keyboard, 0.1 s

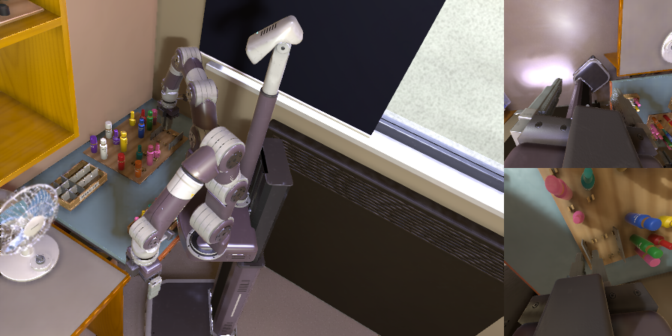R -132 1266 1500, -1 100 0, -78 -1 63, 17. L -79 1071 595, -1 100 -1, -68 -1 73, 94. Base. Camera 1426, 15 69 71, 98 -21 0

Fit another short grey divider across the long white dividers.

R> d12 f12 w13 q3
